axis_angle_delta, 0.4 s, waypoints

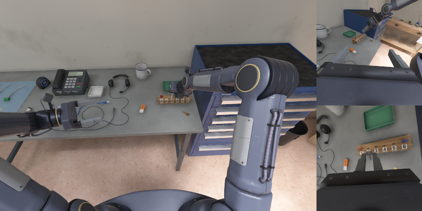R 643 -116 110, 52 25 -82, -3 -95 -31, 19. L 455 232 218, 37 -91 -20, -90 -40 14, 110. Camera 51 -3 709, 65 -3 -76, -5 -100 0

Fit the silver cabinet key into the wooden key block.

right position: 1.7 -2.4 -1.0; rotation: -0.27 -0.96 -0.09 17.3; gripper: 0.0
left position: 0.0 0.0 0.0; rotation: 0.57 -0.80 0.19 0.1
